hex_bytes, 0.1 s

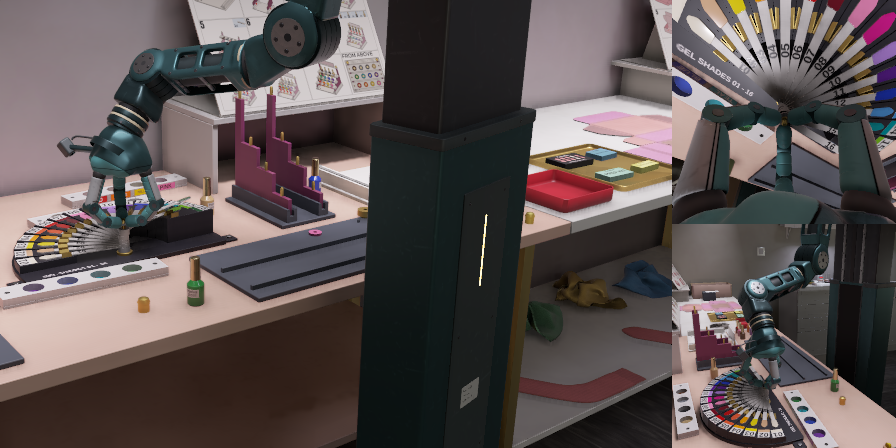R -316 510 1402, 0 100 0, 68 0 73, 10, tips 0 -13 136, 12 7 137, -11 6 135. Base. Camera 564, 1 33 94, 100 -4 0

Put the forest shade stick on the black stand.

800800800800800800FFF80080080081980D80D7F380D800800800800
